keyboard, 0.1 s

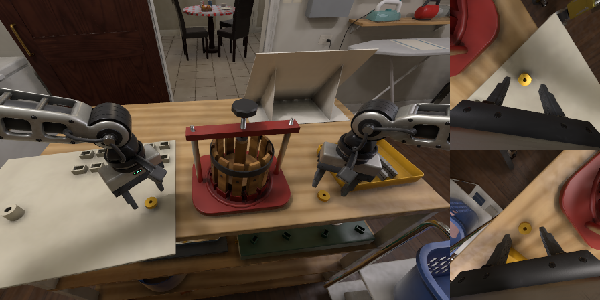R 272 409 286, 0 100 0, -92 0 38, 59. L -192 402 258, 0 100 0, -71 0 -71, 60. Base. Head 5 44. Camera 463, 0 70 72, 100 0 0

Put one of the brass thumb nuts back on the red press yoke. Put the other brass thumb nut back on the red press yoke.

R> f7 x2 L> f7 x3
